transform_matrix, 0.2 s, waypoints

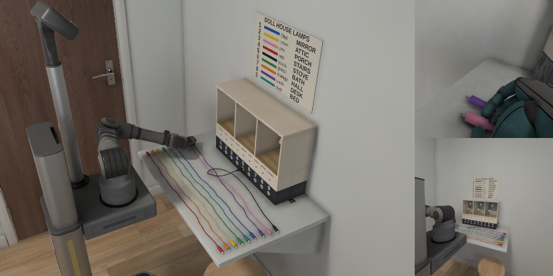R 522 350 3, 12 55 -82, 99 1 15, 8, tips 15 25 90, 15 54 91, 5 36 62. Base. Camera -234 -1272 1189, 40 74 -54, 88 -47 0
matrix: -0.093 0.988 0.121 0.522 0.833 0.011 0.553 0.350 0.545 0.153 -0.824 0.003; gripper: 0.008; thumb: 0.015 0.025 0.090; index: 0.015 0.054 0.091; middle: 0.005 0.036 0.062
base: 0.000 0.000 0.000

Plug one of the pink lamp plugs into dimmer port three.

matrix: -0.025 1.000 0.019 0.516 0.833 0.011 0.553 0.350 0.553 0.030 -0.833 -0.002; thumb: 0.014 0.024 0.090; middle: 0.005 0.037 0.062
